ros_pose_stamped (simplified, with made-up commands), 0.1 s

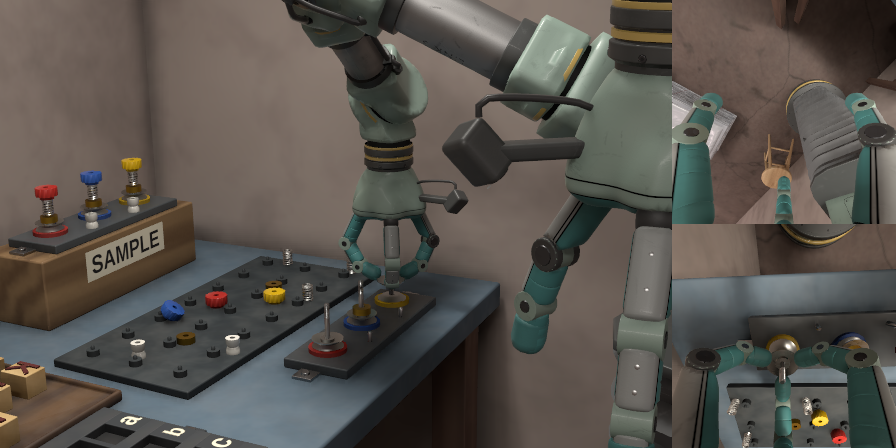R 65 -593 39, 0 0 -100, 99 -10 0, 28, tips 0 -23 132, 18 10 132, -20 10 132. L 444 86 258, 0 0 -100, 0 -100 0, 142, tips 0 82 147, 71 -41 147, -71 -41 147. Base. Camera 826 362 468, -56 -78 -28, -81 59 -2
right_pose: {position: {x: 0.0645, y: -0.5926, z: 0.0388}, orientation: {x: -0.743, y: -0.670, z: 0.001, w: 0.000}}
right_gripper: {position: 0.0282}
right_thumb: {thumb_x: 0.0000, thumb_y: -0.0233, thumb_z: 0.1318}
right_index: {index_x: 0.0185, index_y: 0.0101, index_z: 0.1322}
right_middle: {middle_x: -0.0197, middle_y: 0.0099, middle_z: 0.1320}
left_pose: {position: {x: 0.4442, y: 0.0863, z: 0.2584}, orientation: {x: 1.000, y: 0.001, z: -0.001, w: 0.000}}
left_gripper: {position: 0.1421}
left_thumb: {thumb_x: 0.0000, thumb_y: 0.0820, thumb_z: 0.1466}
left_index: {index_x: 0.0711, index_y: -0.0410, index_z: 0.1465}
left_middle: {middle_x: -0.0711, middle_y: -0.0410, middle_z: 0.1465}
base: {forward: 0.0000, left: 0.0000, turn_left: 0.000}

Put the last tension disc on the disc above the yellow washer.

right_pose: {position: {x: 0.0651, y: -0.5927, z: 0.0232}, orientation: {x: -0.743, y: -0.670, z: 0.002, w: 0.000}}
right_gripper: {position: 0.0135}
right_thumb: {thumb_x: 0.0000, thumb_y: -0.0181, thumb_z: 0.1288}
right_index: {index_x: 0.0098, index_y: 0.0062, index_z: 0.1273}
right_middle: {middle_x: -0.0114, middle_y: 0.0056, middle_z: 0.1271}
left_pose: {position: {x: 0.4444, y: 0.0864, z: 0.2583}, orientation: {x: 1.000, y: 0.001, z: -0.001, w: 0.001}}
base: {forward: 0.0001, left: 0.0000, turn_left: 0.000}
